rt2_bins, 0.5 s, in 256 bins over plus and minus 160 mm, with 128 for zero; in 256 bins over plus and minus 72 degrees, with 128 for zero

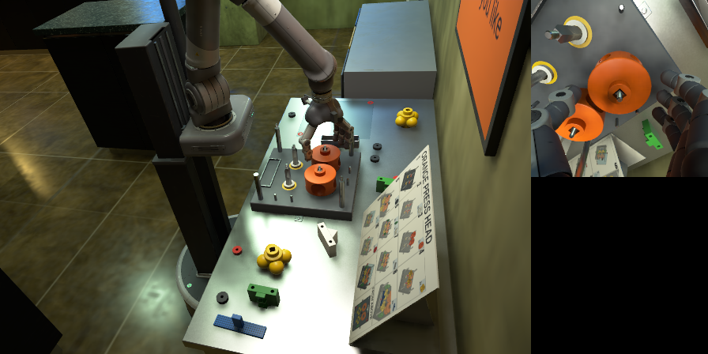R 432 -50 125, 1 -1 -100, 79 62 1, 107, tips 0 -66 176, 30 63 178, 0 64 179, -30 63 178. Base. Camera 503 -1075 863, -21 75 -63, 98 16 -14

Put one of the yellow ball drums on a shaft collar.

0 136 137 166 128 128 130 84 128 130 128 128 126 128 128 126 128 128 126 128 128 128 128
